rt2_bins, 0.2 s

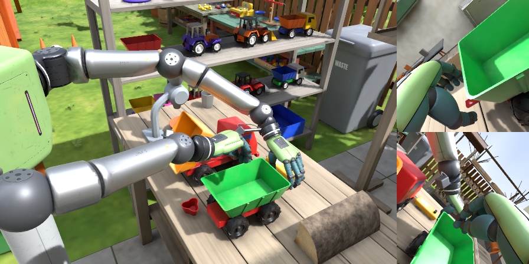R 626 250 200, 38 37 -85, 39 77 51, 0, tips 15 57 121, 25 49 122, 3 49 124, -12 51 122, -28 53 109. L 755 349 78, 22 -16 -96, -75 61 -27, 60, tips 15 -10 124, 22 -84 125, 5 -85 125, -12 -81 122, -28 -87 110. Camera 778 -416 731, -31 77 -55, 93 38 0

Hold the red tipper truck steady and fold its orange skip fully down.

0 111 124 133 124 111 143 255 127 127 128 128 128 128 128 128 128 128 128 128 128 128 128 122 139 153 128 123 146 14 128 137 128 128 119 128 128 119 128 128 117 127 128 121 125
